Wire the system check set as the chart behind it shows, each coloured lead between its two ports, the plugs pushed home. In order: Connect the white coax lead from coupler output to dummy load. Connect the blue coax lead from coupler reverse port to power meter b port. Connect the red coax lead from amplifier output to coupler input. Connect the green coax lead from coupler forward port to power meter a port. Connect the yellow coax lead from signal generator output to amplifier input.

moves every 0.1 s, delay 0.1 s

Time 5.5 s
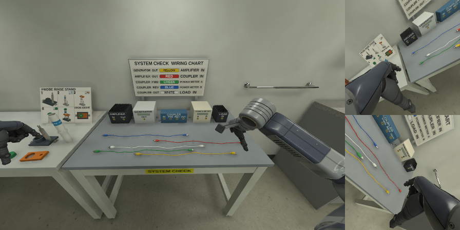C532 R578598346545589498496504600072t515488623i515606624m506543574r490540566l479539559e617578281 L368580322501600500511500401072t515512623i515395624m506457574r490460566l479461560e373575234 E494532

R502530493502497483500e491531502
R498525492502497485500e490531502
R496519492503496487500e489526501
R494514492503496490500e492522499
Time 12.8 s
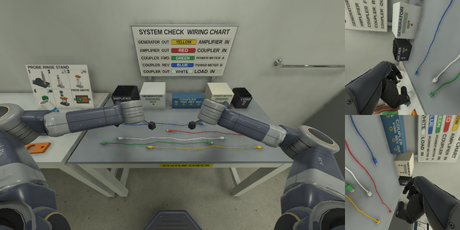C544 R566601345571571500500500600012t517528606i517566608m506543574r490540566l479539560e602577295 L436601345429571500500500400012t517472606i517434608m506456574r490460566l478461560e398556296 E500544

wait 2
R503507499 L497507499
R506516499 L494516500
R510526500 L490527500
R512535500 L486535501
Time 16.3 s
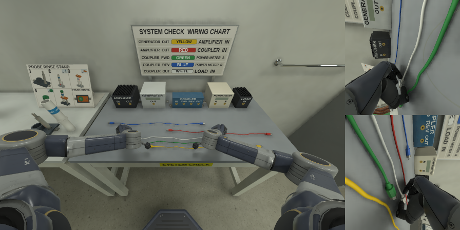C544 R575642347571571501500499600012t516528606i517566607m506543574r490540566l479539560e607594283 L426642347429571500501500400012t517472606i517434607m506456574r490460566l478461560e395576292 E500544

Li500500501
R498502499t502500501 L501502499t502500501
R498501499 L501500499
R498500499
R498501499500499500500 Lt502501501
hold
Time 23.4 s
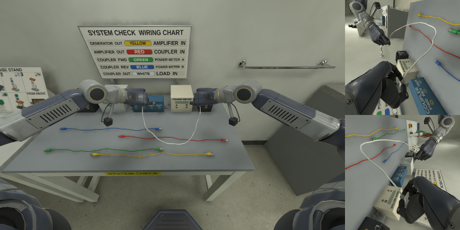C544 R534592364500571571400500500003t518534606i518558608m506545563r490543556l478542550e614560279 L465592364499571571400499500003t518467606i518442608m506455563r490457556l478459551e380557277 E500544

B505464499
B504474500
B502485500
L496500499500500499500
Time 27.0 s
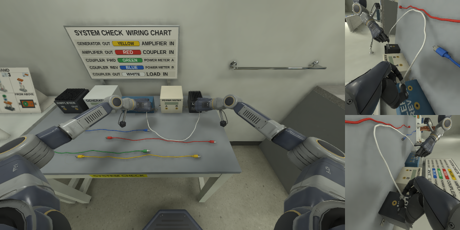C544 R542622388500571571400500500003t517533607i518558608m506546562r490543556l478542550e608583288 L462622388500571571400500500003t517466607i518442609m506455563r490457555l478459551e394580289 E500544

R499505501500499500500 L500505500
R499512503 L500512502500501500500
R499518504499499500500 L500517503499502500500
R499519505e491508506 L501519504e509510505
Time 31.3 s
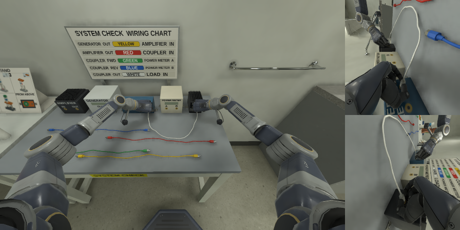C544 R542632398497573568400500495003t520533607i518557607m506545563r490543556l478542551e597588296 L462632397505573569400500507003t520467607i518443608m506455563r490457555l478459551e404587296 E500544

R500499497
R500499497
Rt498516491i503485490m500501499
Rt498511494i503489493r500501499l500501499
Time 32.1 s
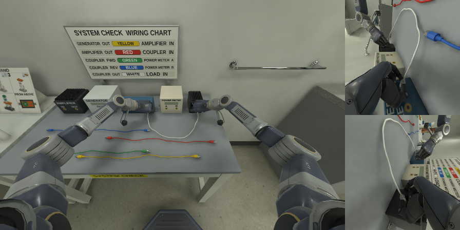C544 R542632396497573568400500496003t515534607i518558608m506546562r490544555l478543550e599588294 L461632396504573569400500507003t518466607i519442609m506455563r490457555l478459551e403587294 E500544

Rt501501499i502497499l500501500 Lt501498499i500503499
Rt500499500i500501500l500501499 Lt501502500i497499500
Rt500497501i501503500 Lt501503501i494496500
Rt500496500i501504499 Lt501504501i498496500
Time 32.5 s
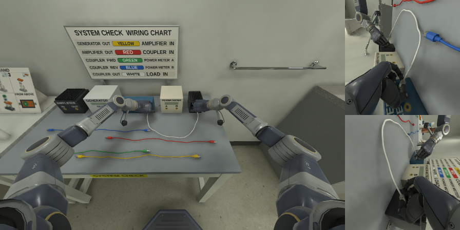C544 R542632396497573568400500496005t516532607i522559609m506546562r490544555l478543550e599588294 L461632395504573568400500507005t518468607i519441609m506455563r490457555l478459551e403587294 E500544

Rt500494500i500508499m500499502r500499501l500499501 Lt501506501i499492499m500500502r500501501l500501501
Rt500493499i498507499m500498506r500499503l501498504 Lt499505499i498492499m500501506r500503503
Rt500497500m500498507r500498506l501497506 Lt499502499i499495499m500502507r500502504l500501504
Rt501500500i497502500m500499507r500496506l501499504 Lm500501507r500500506
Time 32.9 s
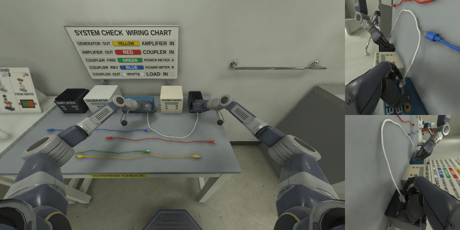C544 R542632396497573568400500495015t516525606i521566608m506544566r490543557l478541552e599588294 L461632395505573569400500507014t518474607i517433608m506456567r490459557l478459552e403587294 E500544

Rm500500506r500498506l501499505 Lm500500505r500501506l501501506
R500497498i498500500r500501503l501499504 L500497498t499500500i500501500m500500504
R500492496m500500503r500501503 L500491496r500501503l501501504e497493501
R500486493r500500502l500500502e507489499 L500485493r500500502
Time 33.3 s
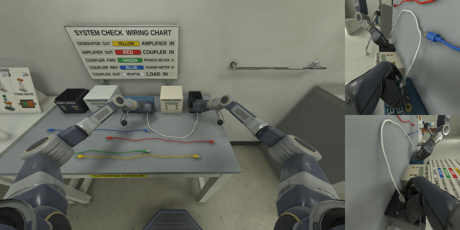C544 R542631396497573568400500496014t517526607i518567608m506543573r490541564l479539558e599588294 L461631395505573568400500507013t517473606i517433608m506457573r490460564l479461558e403587294 E500544

R500480490l500500501e509487498 L500480490r500500502
R500475488501501500500e511488495 L500476488500499500500
R500470484e514485493 L500470484501498500500
R501467480501502500500 L501467480501497500500
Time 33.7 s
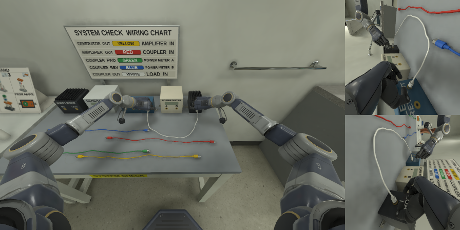C544 R542622392497573569400500496014t517526607i518567608m506543574r490540566l479539559e604583292 L461622391504572569400500506013t517473606i517433608m506457574r490460566l479461559e398582292 E500544

R500465478502502500500 L501465478501496500500
R500467479 L501467480502497500500e486477489
R500473484501501500500 L500474483501498500500e490479492
R500482489 L500483488500498500500
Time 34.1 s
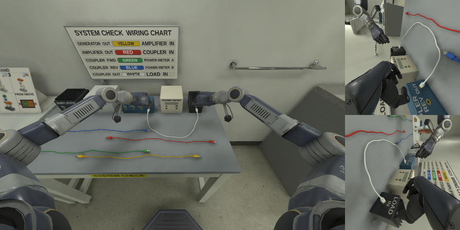C544 R542608384499571570400500499014t517526607i518567608m506543574r490540566l479539560e611576287 L461608383500571571400500501013t517473606i517433608m506457574r490460566l479461559e391572288 E500544

R499491494 L500491494
R500496498 L501496498
R500499499 L500498499
hold
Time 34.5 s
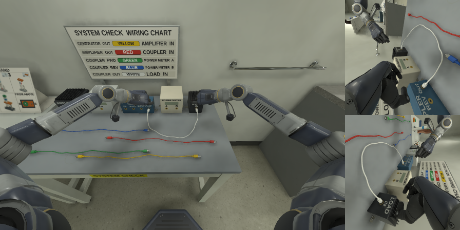C544 R542604382499571570400500499014t517526607i518567608m506543574r490540566l479539560e613572285 L461604381499571570400500499013t517473606i517433608m506457574r490460566l479461559e389568286 E500544

hold
hold
B500504500
B500511500
B500520500
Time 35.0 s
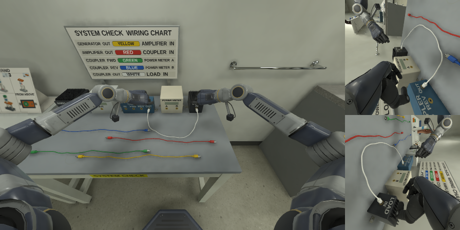C544 R542604382499571570400500499014t517526607i518567608m506543574r490540566l479539560e612572285 L461604381499571570400499499013t517473606i517433608m506457574r490460566l479461559e388568286 E500544

L496500499501500499500 B500529501
L496500499 B500538501
B500546501
B500552501
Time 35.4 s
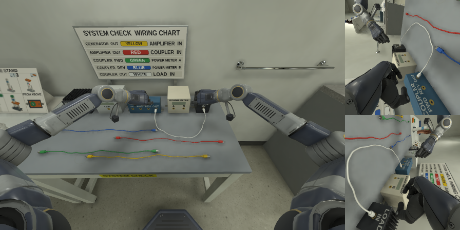C544 R542604382499571570400500499014t517526607i518567608m506543574r490540566l479539560e615572286 L461604381500570571400500499013t517473606i517433608m506457574r490460566l479461559e390568285 E500544

B500558501
B500563501
B500566501
B500568501
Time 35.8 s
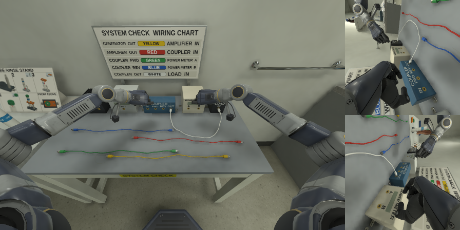C544 R542604382499571570400500499014t517526607i518567608m506543574r490540566l479539560e616572285 L461604381500570571400500499013t517473606i517433608m506457574r490460566l479461559e392568285 E500544

B500569502
B500569502
B500567501
B500565501
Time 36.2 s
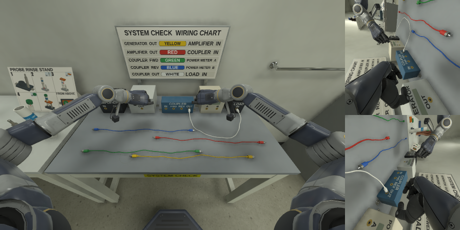C544 R542604382499571570400500499014t517526607i518567608m506543574r490540566l479539560e617573285 L461604381500570571400500500013t517473606i517433608m506457574r490460566l479461559e393568285 E500544

B500561501
B500555501
B500549501
B500542501
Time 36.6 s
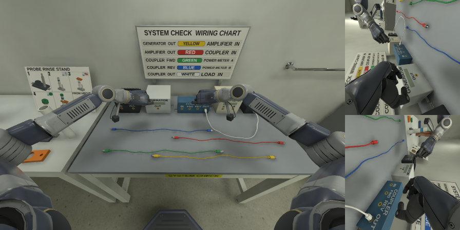C544 R542604382500571570400500499014t517526607i518567608m506543574r490540566l479539560e616572285 L462604381500570571400500500013t517473606i517433608m506457574r490460566l479461559e392568285 E500544

B500535501
B500526501
B500517500
hold
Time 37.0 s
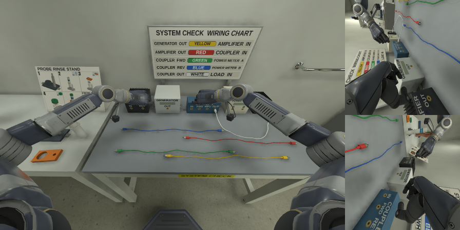C544 R543604382500571570400500499014t517526607i518567608m506543574r490540566l479539560e615572285 L462604381500570571400500500013t517473606i517433608m506457574r490460566l479461559e391568285 E500544

hold
hold
hold
hold
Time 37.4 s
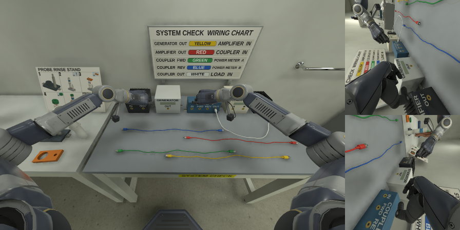C544 R542604382499571570400500499014t517526607i518567608m506543574r490540566l479539560e612573285 L461604381500570571400500500013t517473606i517433608m506457574r490460566l479461559e388568285 E500544

hold
hold
hold
hold
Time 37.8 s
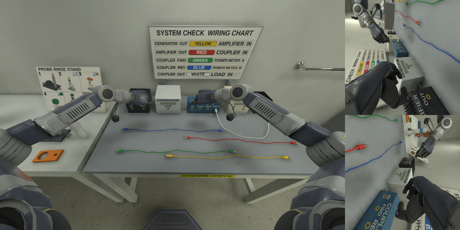C544 R542604382499571570400500499014t517526607i518567608m506543574r490540566l479539560e613572285 L461604381500570571400500500013t517473606i517433608m506457574r490460566l479461559e389568285 E500544

R502501495500506500500t500501500i500499500 L498501496500494500500t500499500i500501500
R504503492500512500500t500504499i500497499m500500498r500500499l500500499 L495503493500488500500
R506504489500516500500t500502500i500499500m500501500r500499500l501500500 L493504490500485500500
R507505487500518500500t500503499i500497499m500500499r500500499l500500499 L493505488500483500500
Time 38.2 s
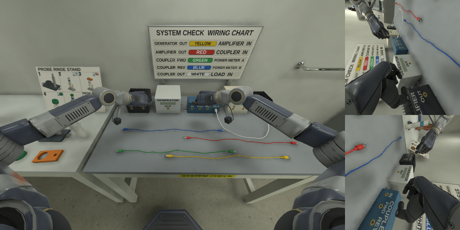C544 R544605380508571570401500511011t517529606i518566607m506543573r490540565l478539559e614570284 L460605379491571570401500488012t517473606i517434608m506457574r490460566l479461559e388565284 E500544

R507506487500519500500t500499500i500501501m500500501r500500501l500500501 L493506488500482500500e500474498
R507506487500519500500m500500501 L494506488500482500500
R506506488500519500500 L493506489500481500500
R507505489500519500500 L492505490501481499500
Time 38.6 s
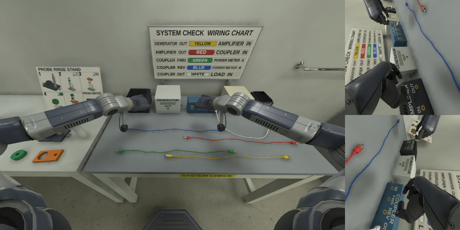C544 R548609374529571564409501541012t517528606i518566608m506544574r490540566l478539560e616565282 L455609373471571564409499459012t517472606i517434608m506457574r490460566l479461559e386558283 E500544

R507505489501519500500 L492504491501481500500
R507505489501520500500e497512504 L492505491500481500500e506516508
R507505489500520500500e492514509 L493505490500481500500e507512509
R507505489500519500500e490515510 L492506490500481500500
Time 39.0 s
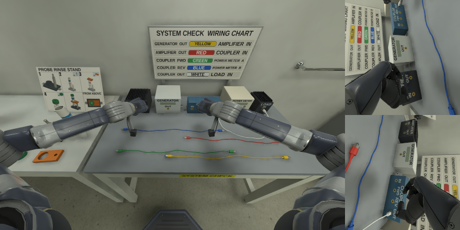C544 R551611369544571555422500563012t517528606i518566608m506544574r490540566l478539560e615571282 L451611370456571555422500438012t517472606i517434608m506457574r490460566l479461559e387566284 E500544

R507506488500519500500e489513511 L493506490500482500500
R508505489500519499500e489508512 L492505490500482501500
R508506489500519499500e488507513 L492505490500481501500
R507506489500519500500 L492505490500481500500
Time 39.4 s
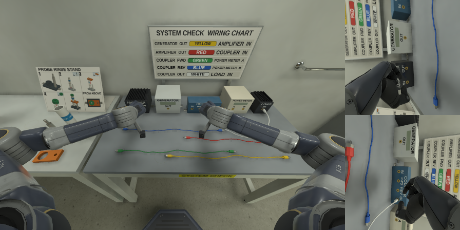C544 R555613364558571540443500582012t517528606i518566608m506544574r490540566l478539560e611576287 L447614365443571541442500419012t517472606i517434608m506457574r490460566l479461559e391570288 E500544

R507506489500519500500 L492506490500482500500
R508506489500519499500 L492506491500482501500
R508506489500519499500 L491506491500481501500
R509506490500519500500 L491506491500481500500
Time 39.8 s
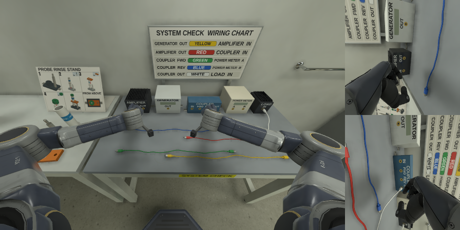C544 R559616359567571522469500595012t517528606i518566608m506544574r490540566l478539560e606579291 L443616361433571524467500406012t517472606i517434608m506457574r490460566l479461559e396573293 E500544

R511507491500519500500e488505509 L489507492500482500500e511506509
R515510493500518500500e491505507 L485510494500483500500e509506505
R521515499500514500500 L478515501500487500500e501507499
R527519505499510499500 L473519507500491501500
